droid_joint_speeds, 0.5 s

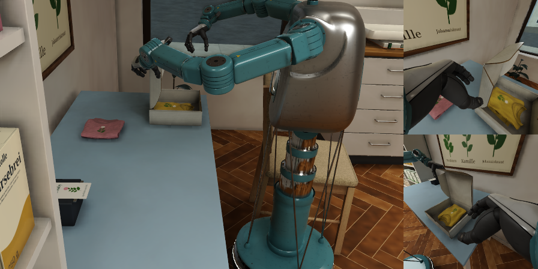R joints 101 46 -125 46 -7 74 134, 544 -318 229, -39 55 -74, 81 59 2, 52, tips 16 13 125, 21 79 125, 4 80 125. L joints 73 44 -68 79 98 -44 25, 602 144 232, -13 -66 -74, -98 20 -1, 49, tips 15 -15 124, 21 -79 126, 4 -79 125. Torso joints 356. Base. Camera 32 1519 710, 23 -87 -44, -96 -27 5

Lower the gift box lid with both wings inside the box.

[-0.03, -0.08, 0.01, -0.19, -0.01, 0.16, -0.05, 0.49, 0.000, 0.000, 0.002, 0.000, 0.002, 0.002, 0.000, -0.001, 0.002, 0.03, -0.07, -0.02, -0.08, 0.03, -0.03, -0.06, 0.49, 0.000, 0.000, 0.000, 0.000, 0.000, 0.000, 0.000, 0.000, 0.000, -0.001, 0.000, 0.000, 0.000]
